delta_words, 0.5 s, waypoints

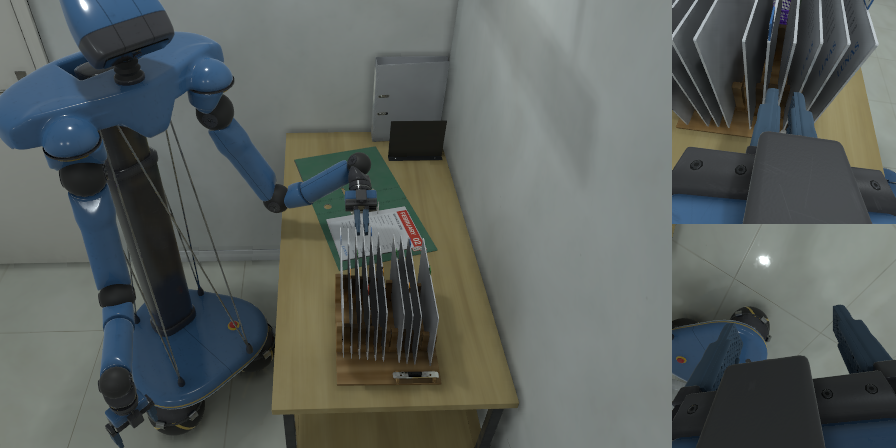R -522 1442 770, 0 100 0, -67 0 -74, 94. L 87 1163 1254, 3 42 -91, -100 2 -2, 13. Base. Camera 2155, 1 67 74, 100 -1 0

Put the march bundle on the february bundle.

L right 2 down 22 near 45 tipaway 0 B500500500
